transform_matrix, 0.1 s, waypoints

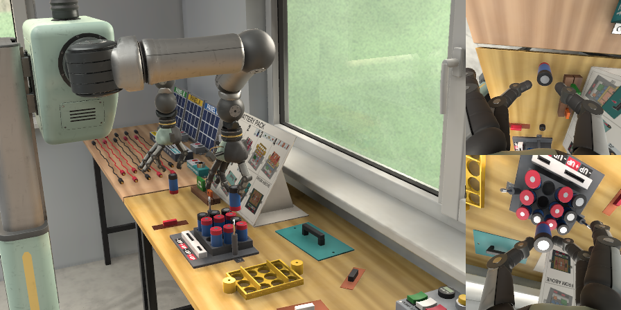R 464 2 163, 0 0 -100, -45 89 0, 26, tips 0 -23 145, 23 81 144, 0 21 146, -23 86 142. L 413 472 103, 1 0 -100, 100 0 1, 38, tips 0 29 145, 23 -102 129, 0 -27 147, -23 -102 129. Base. Camera -126 -1478 754, 35 89 -29, 92 -38 -4
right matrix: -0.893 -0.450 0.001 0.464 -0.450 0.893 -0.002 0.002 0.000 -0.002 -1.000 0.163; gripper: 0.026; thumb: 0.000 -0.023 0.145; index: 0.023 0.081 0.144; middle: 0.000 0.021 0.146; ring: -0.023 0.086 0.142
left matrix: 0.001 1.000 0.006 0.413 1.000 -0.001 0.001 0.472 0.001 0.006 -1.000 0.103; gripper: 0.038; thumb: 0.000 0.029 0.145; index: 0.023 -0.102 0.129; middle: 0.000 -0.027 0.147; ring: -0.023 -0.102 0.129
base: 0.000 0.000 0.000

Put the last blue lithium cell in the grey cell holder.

right matrix: -0.792 -0.611 -0.001 0.444 -0.611 0.792 -0.001 -0.001 0.001 0.000 -1.000 0.161; gripper: 0.013; thumb: 0.000 -0.013 0.141; middle: 0.000 0.004 0.140; ring: -0.023 0.087 0.142
left matrix: 0.002 1.000 0.006 0.414 1.000 -0.002 0.001 0.472 0.001 0.006 -1.000 0.104; index: 0.023 -0.102 0.130
